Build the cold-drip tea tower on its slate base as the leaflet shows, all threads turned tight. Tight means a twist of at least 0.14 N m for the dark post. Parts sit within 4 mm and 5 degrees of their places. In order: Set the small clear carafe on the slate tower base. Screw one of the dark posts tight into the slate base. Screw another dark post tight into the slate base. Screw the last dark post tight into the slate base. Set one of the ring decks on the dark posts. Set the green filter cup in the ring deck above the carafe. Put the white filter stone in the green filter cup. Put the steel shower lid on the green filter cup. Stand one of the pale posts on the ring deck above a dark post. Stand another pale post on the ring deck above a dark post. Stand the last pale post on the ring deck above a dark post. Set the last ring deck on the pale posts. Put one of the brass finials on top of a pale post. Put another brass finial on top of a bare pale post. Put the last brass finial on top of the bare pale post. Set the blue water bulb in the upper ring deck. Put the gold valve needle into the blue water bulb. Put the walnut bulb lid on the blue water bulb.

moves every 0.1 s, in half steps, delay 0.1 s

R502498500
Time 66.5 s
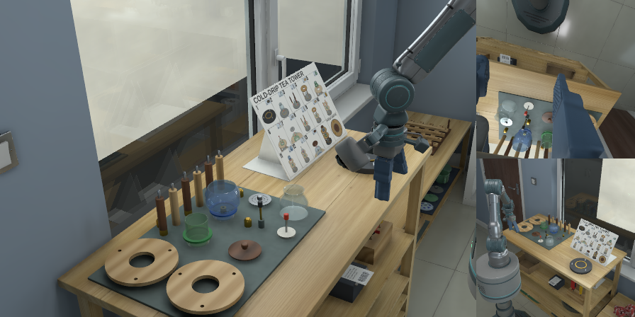C527 R576675530501600500443501418090e644544535

R504504501
R504518501e498518500
R504534501e500536500
R504544501e498546500
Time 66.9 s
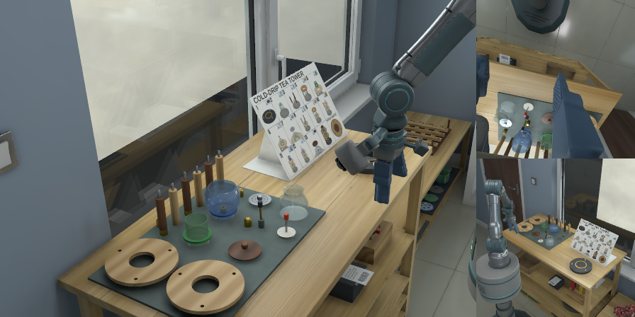C527 R577679530501600500443501418090e644546535

R502542500e498544500
R502536500e502542500
R502522500e506532501
hold
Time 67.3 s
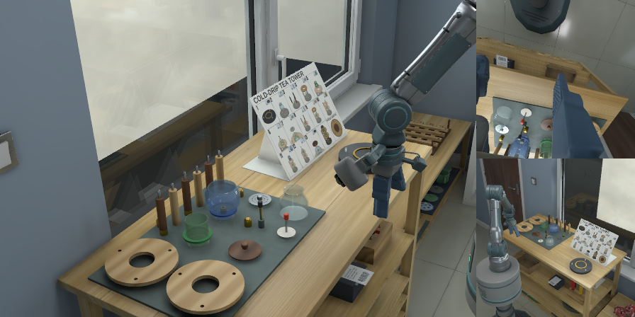C527 R576688530501600500443501418090e644557535

hold
hold
hold
hold
